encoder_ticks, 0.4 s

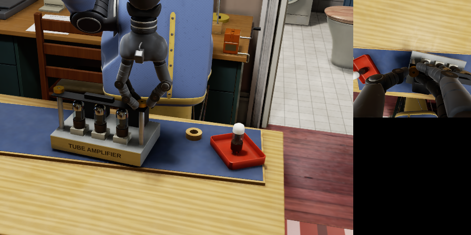R joints 146 16 -128 107 -55 45 -84, 683 -17 190, 0 1 -100, -14 -99 -1, 14, tips 0 -18 176, 15 18 177, -15 19 178. Torso joints 453. Camera 1725 33 725, -87 3 -49, 1 100 5
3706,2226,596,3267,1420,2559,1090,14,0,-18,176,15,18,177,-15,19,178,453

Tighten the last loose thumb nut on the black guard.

3659,2255,667,3259,1328,2534,1603,0,0,-5,170,15,9,174,-15,7,174,452
